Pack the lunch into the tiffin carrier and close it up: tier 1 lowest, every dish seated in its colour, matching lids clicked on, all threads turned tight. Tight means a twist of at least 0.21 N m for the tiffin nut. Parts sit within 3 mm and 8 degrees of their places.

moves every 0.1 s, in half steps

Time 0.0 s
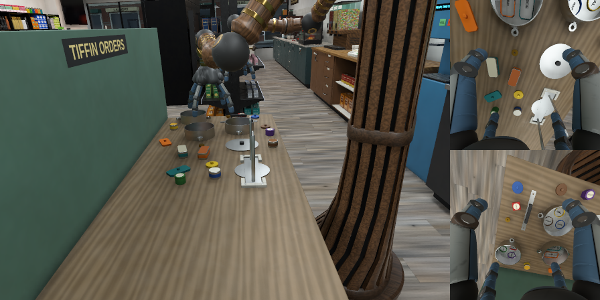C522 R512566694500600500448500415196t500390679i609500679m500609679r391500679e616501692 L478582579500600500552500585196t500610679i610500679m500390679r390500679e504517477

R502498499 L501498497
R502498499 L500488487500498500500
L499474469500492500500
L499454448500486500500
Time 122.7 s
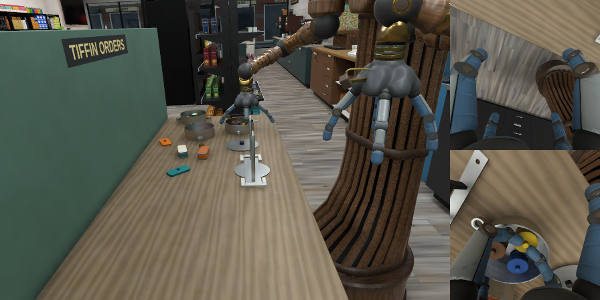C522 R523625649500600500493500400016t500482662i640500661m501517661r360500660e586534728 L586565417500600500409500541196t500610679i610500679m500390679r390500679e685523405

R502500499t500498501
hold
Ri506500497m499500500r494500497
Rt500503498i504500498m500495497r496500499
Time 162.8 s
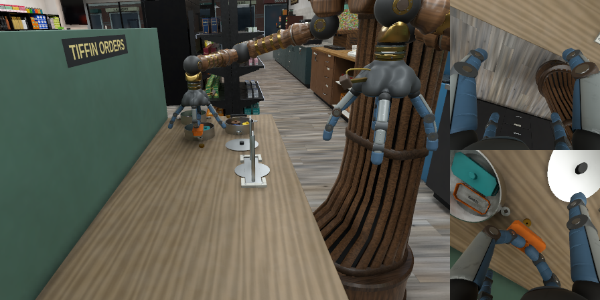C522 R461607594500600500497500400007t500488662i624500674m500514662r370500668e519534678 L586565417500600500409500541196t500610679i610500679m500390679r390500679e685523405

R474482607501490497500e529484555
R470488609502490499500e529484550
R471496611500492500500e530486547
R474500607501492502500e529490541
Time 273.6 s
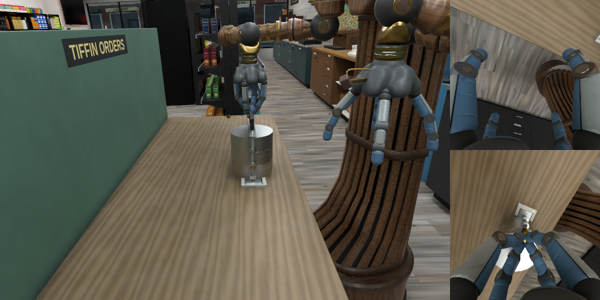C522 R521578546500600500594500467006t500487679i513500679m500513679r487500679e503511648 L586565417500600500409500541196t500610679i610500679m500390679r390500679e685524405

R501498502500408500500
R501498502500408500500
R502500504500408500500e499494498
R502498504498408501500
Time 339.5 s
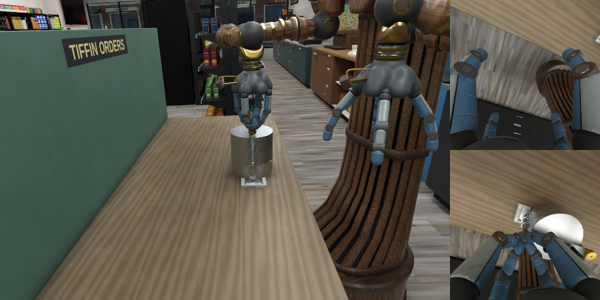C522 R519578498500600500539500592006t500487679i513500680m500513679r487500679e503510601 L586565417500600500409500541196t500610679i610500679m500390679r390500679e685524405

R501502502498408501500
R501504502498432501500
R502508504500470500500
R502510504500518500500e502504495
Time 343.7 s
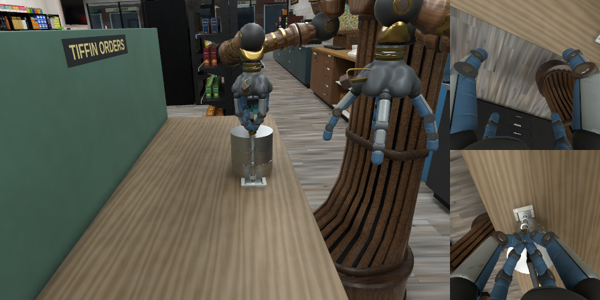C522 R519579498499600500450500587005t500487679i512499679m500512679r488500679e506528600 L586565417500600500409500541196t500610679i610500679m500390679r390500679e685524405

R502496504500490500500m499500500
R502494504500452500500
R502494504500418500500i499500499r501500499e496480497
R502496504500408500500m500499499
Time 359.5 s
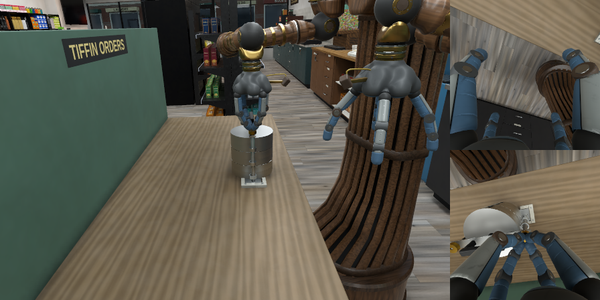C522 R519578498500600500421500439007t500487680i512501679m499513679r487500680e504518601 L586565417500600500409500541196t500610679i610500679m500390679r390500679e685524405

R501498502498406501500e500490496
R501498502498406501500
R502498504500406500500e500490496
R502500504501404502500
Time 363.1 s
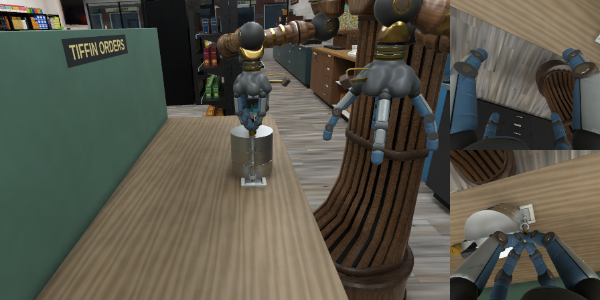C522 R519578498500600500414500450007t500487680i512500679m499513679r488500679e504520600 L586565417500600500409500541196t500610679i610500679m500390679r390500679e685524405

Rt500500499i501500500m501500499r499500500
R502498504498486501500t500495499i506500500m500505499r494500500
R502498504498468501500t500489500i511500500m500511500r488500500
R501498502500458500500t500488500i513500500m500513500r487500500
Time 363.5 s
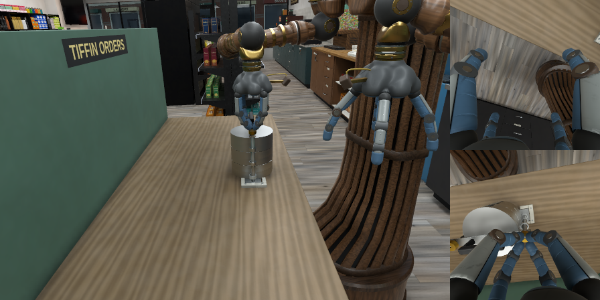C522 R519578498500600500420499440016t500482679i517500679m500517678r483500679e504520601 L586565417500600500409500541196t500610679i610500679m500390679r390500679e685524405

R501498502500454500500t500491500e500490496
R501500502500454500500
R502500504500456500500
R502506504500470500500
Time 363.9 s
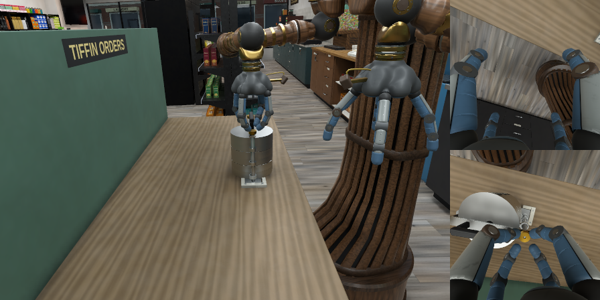C522 R519578498500600500445500416034t500473679i526500679m500526679r474500679e504519601 L586565417500600500409500541196t500610679i610500679m500390679r390500679e685524405

R502514504500488500500
R502518504
R501516502
R501510502
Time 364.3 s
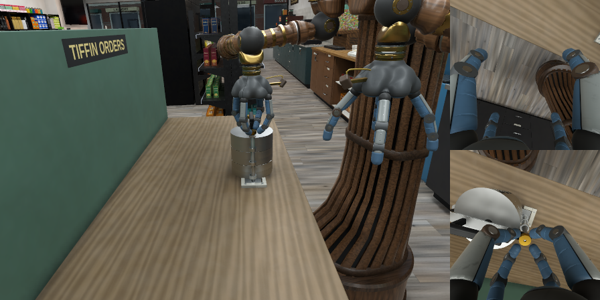C522 R519582498500600500450500413034t500473679i527500679m500527679r474500679e504521601 L586565417500600500409500541196t500610679i610500679m500390679r390500679e685524405

hold
hold
Rt500501500i499500500m500499500r501500500
Rt500505500i495500500m500495500r505500500
hold
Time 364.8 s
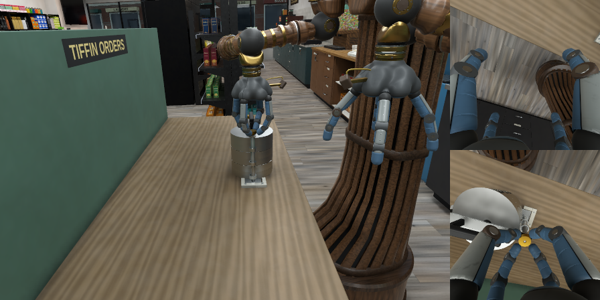C522 R519582498500600500450500413029t500476679i524500679m500524679r476500679e504521601 L586565417500600500409500541196t500610679i610500679m500390679r390500679e685524405

Rt500505500i495500500m500495500r505500500
Rt500505500i494500500m500495500r506500500
Rt500500499i499500500m500495500r501500500
Rt500506496i491500495m500491495r510500495
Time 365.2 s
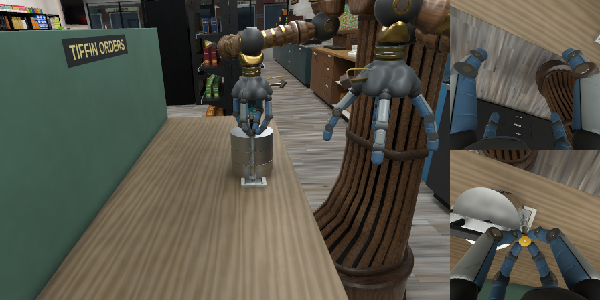C522 R519582498500600500450500413024t500478679i522500680m500521680r478500680e504521601 L586565417500600500409500541196t500610679i610500679m500390679r390500679e685524405

Rt500514492i480500488m500480488r521500488
Rt500521488i470500480m500471480r530500480
Rr530501480
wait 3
Ri472499482
hold
R504496503
hold
hold
R504496503498514501500
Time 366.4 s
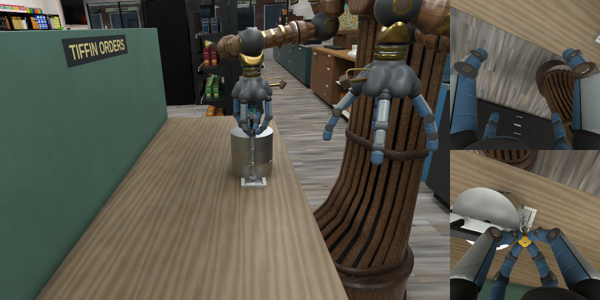C522 R519583498500600500450500414021t500480678i520500678m500520678r480500679e504521601 L585565417500600500409500541196t500610679i610500679m500390679r390500679e685524405

R504496503498530501500e500496496
R503496501500534500500
R503496501500534500500r529498482
R503496501500536500500i471503482m497472482
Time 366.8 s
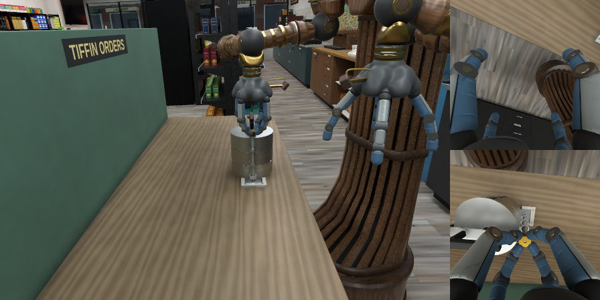C522 R519583498500600500433500426021t500479678i520498678m503520678r480502678e504521601 L586565417500600500409500541196t500610679i610500679m500390679r390500679e685524405

R503496501500534500500m495472482r528495482
R504496503500520500500
Ri471505482r528494482
hold
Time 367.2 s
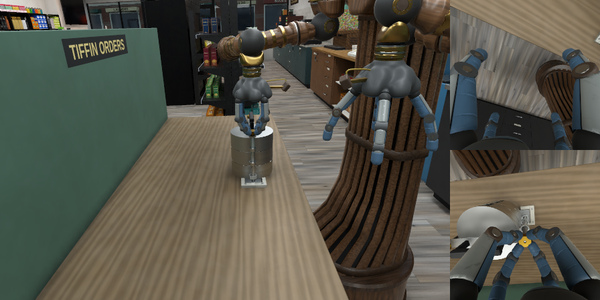C522 R519583498500600500421500439021t500480678i520497678m503520678r480503678e504523600 L585565417500600500409500541196t500610679i610500679m500390679r390500679e685524405

Ri471506482m494472482r528493482
R503496501498502501500
R503496501498508501500m493472481r529492481
R503496501499516498500
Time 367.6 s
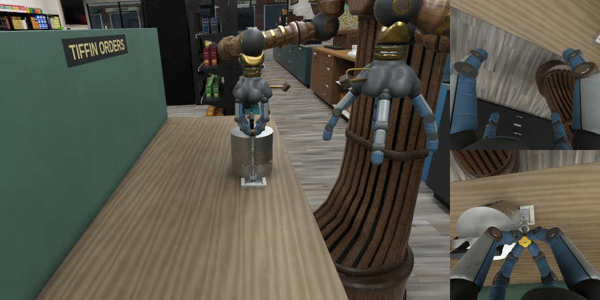C522 R519583498499600500419499441021t500479678i520498678m502520678r480502678e504523601 L586565417500600500409500541196t500610679i610500679m500390679r390500679e685524405

R503496501499518498500i472506482m494472482
R504496503500518500500
R504496503500518500500e500494496
R503496501500516500500i472507482m493472482r529491481
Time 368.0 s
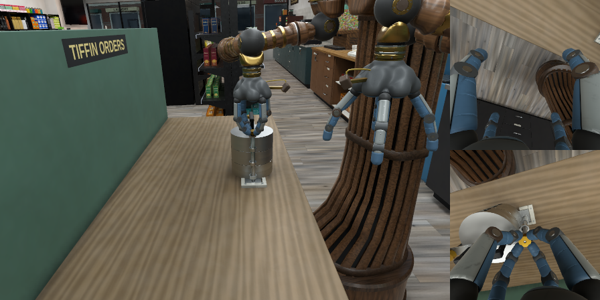C522 R519583498500600500412500452021t500479678i520498678m502520678r480502678e504523600 L585565417500600500409500541196t500610679i610500679m500390679r390500679e685524405

R501496502498512501500
hold
hold
Ri472508482m492472482r529491481
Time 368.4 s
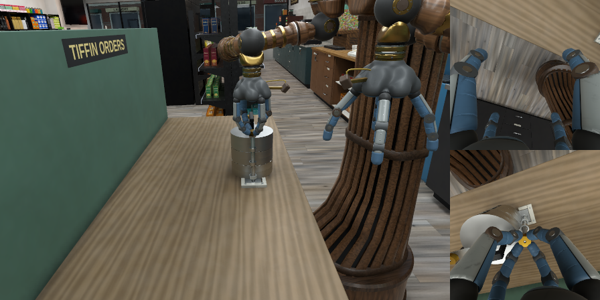C522 R519583498500600500410500456021t500479678i520498678m502520678r480501678e504523601 L586565417500600500409500541196t500610679i610500679m500390679r390500679e685524405

hold
hold
hold
R504496503500502500500
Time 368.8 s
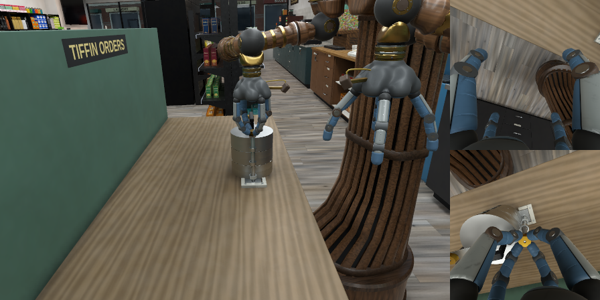C522 R519583498500600500411500455021t500479678i520499678m501520678r480500679e504523601 L586565417500600500409500541196t500610679i610500679m500390679r390500679e685524405

Rt501516491i477504486m496477486r524496485
Rt500506497i491503495m497491495r510497495
Rt500499500i501500500m500501500r499500500
Rt500499500i501500500
Rt500498500i501500500m500501500r499499500
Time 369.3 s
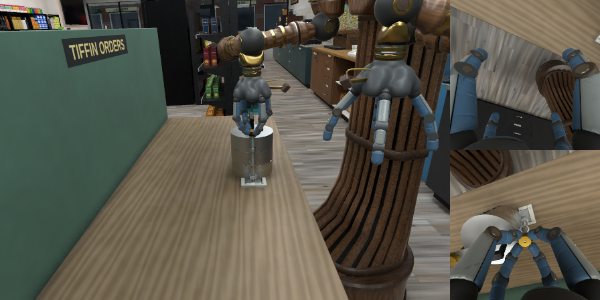C522 R519582498500600500410500456025t500478679i522499679m502522679r477501679e504523601 L586565417500600500409500541196t500610679i610500679m500390679r390500679e685524405

Rt500498499i502500499m499501499r499499499
Rt500498499m499501499r499499499
Rt500499500i502500500r499499499
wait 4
R501500502
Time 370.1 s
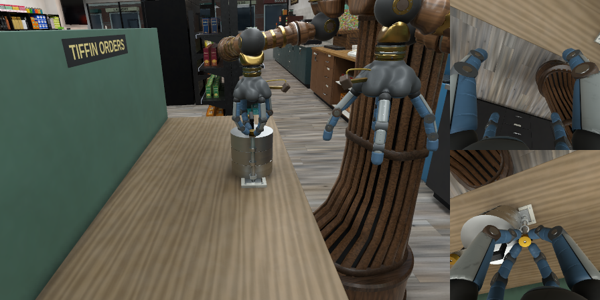C522 R519582498500600500410500456029t500476678i524499678m501524678r476500678e504523601 L586565417500600500409500541196t500610679i610500679m500390679r390500679e685524405

hold
Ri501500500m500501500r499500500
hold
Rt500499500
R502496504t500497500i503501500m500503500r497500500
R502480504t500491501i509501501m499509501r492500501
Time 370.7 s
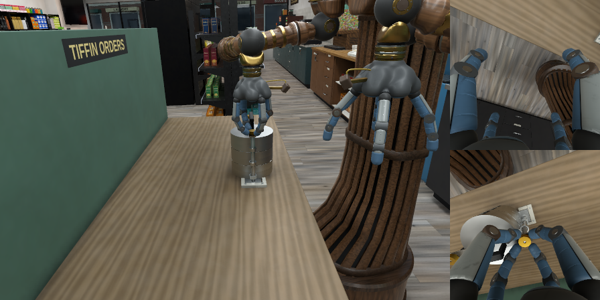C522 R519583498500600500410500456030t500475678i525499678m501524678r475500678e504523601 L586565417500600500409500541196t500610679i610500679m500390679r390500679e685524405

R502460504t500487501i514501501m499514501r487500501
R501438502t500486500i514500500m499515500r486500500
R502424504m500510500r490500500e497458490
R502416504i505500500e494424494
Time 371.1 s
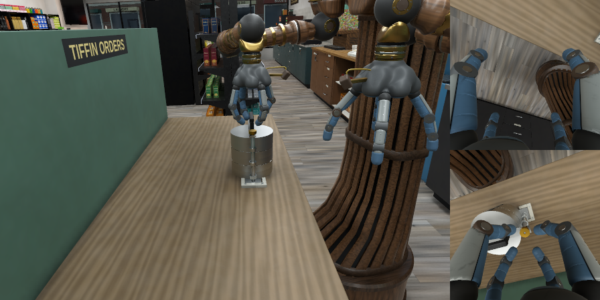C522 R519570498500600500410500456061t500459679i539500679m500540678r460500679e504517600 L586565417500600500409500541196t500610679i610500679m500390679r390500679e685524405

R502418504e496416493
R501430502e500444491
R501448502e502470495
R501472502
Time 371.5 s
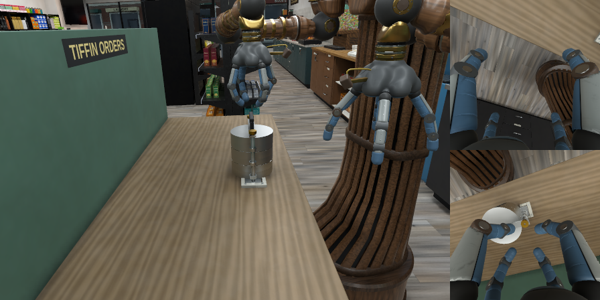C522 R519555498500600500410500456064t500458679i541500679m500541679r458500679e503503600 L586565417500600500409500541196t500610679i610500679m500390679r390500679e685524405

hold
hold
hold
hold
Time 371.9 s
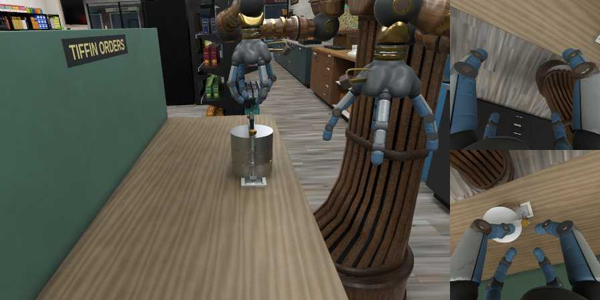C522 R519554498500600500410500456064t500458679i541500679m500541679r458500679e503503599 L586565417500600500409500541196t500610679i610500679m500390679r390500679e685524405

hold
R502498504
hold
hold
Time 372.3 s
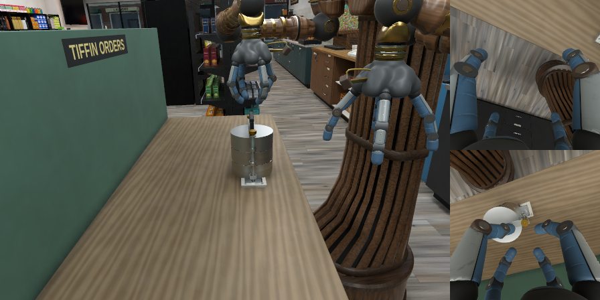C522 R519554498500600500410500456064t500458679i541500679m500541679r458500679e503503599 L586565417500600500409500541196t500610679i610500679m500390679r390500679e685524405

hold
hold
hold
hold
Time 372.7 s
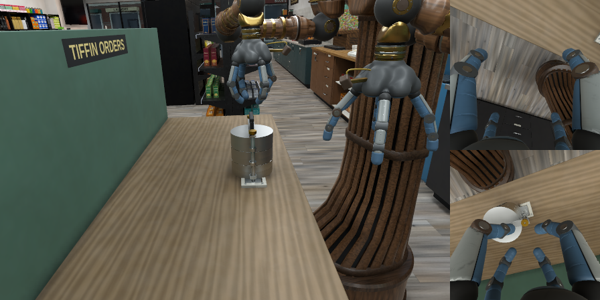C522 R519554498500600500410500456064t500458679i541500679m500541679r458500679e503503599 L586565417500600500409500541196t500610679i610500679m500390679r390500679e685524405

done
